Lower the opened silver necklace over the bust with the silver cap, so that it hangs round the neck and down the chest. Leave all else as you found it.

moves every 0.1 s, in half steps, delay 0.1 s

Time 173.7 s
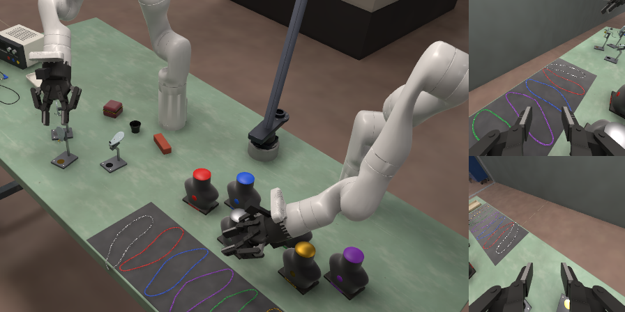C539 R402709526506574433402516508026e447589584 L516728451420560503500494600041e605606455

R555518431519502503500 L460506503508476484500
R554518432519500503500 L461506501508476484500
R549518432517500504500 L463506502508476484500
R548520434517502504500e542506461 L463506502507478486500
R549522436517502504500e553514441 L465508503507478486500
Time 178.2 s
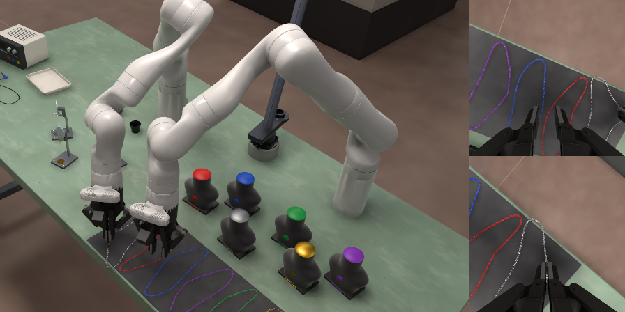C539 R442751474502597477400502502001e479618532 L474744456496599491406500535024e539620482

R471484529482482498500e391446553 L446506520
R474490529482484498500e392458551 L449508519
R476492525482486498500e392470551 L445510522
R482492520485486497500e392480551 L441514524
R491496511489488498500 L452524519
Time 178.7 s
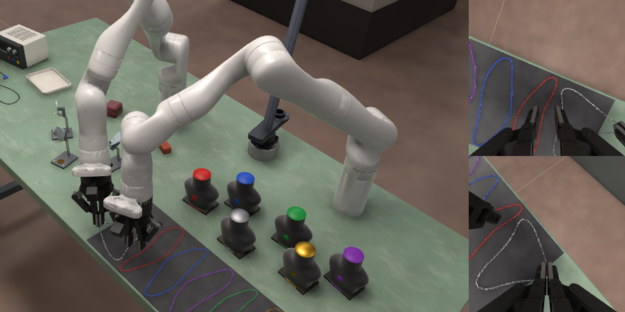C539 R435748481508592463401502485001e450607546 L459747462497599491406500535024e529630486

L465534513
L481538507
R499500502 L491534503
L496524499
L501516498
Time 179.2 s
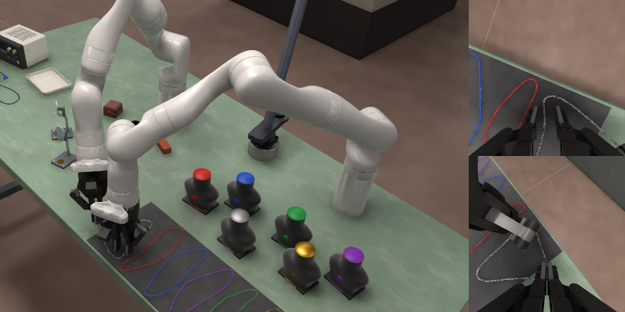C539 R434748482509592461402502483001e445607549 L453756464497599490406500535024e523639487

L500506500
hold
L501506498500500500490
L501506498500500500490
L501506498500500500490
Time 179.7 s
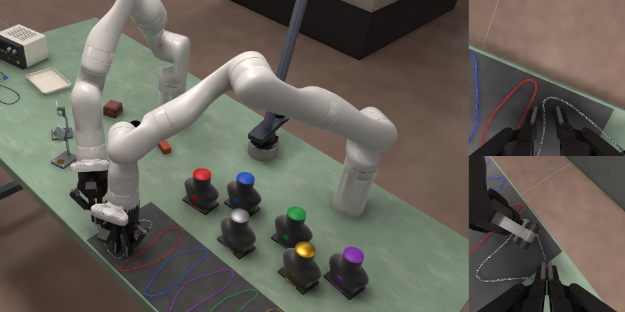C539 R434748481509592461402502483001e445607548 L453756464496599490407500536015e524638487

L503506499500500500493
L503506499500500500493
hold
L501506503500500500495
hold
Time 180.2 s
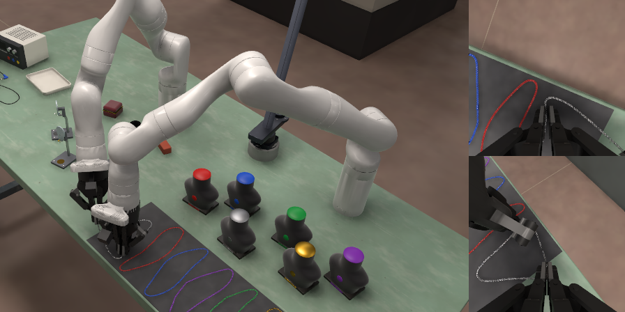C539 R434748482509592461402503483001e445607548 L453756464496599490406500535002e524638486

hold
hold
hold
hold
R500496500 L501502503
R502488501 L503494502
